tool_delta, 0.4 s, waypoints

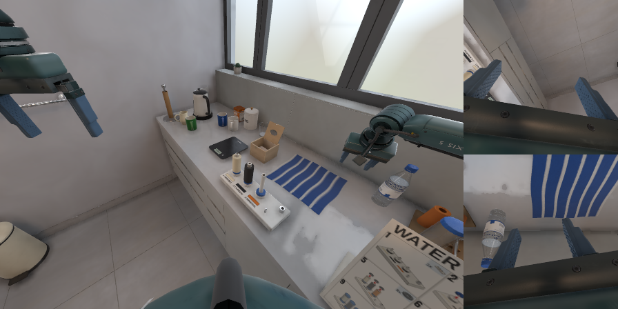R 431 357 409, 23 92 32, -82 1 58, 62. L -321 144 260, 0 100 0, -100 0 -1, 110. Base. Camera 606, 0 62 79, 100 0 0

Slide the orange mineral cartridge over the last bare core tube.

R447354507515495532500 L500500500 B500500500
